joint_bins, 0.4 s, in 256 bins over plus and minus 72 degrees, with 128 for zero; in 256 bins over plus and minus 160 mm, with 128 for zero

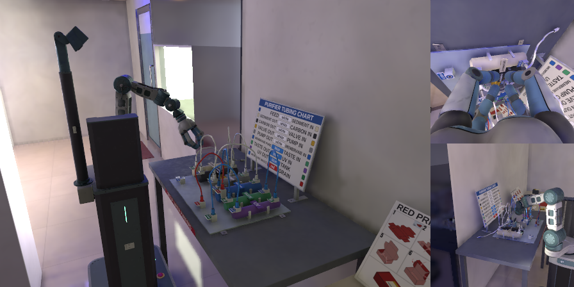R joints 28 86 0 121 14 26 7, -37 -446 170, -40 -39 -83, -53 -64 56, 23, tips 0 -21 157, 21 0 158, 0 21 157, -21 0 157. Torso joints 573. Base. Camera -1597 119 728, 87 -37 -32, -40 -92 -2

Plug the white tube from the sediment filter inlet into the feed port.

143 116 146 104 108 143 188 36 128 128 128 128 128 128 128 128 128 128 128 128 128 128 128 128
